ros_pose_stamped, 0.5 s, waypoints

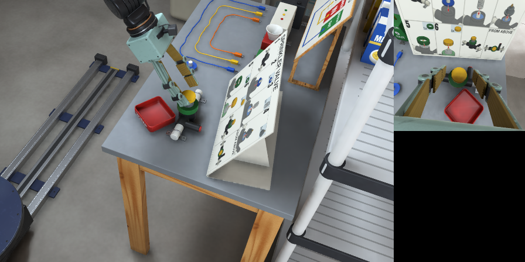R 798 438 127, 56 3 -83, 6 -100 1, 80. Camera 1111 -443 1083, -18 60 -78, 93 36 6
pose: {position: {x: 0.7976, y: 0.4383, z: 0.1272}, orientation: {x: -0.956, y: -0.030, z: -0.291, w: 0.005}}
gripper: {position: 0.0795}

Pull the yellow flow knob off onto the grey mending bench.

pose: {position: {x: 0.8021, y: 0.4382, z: 0.1220}, orientation: {x: -0.956, y: -0.031, z: -0.293, w: 0.008}}
gripper: {position: 0.0355}
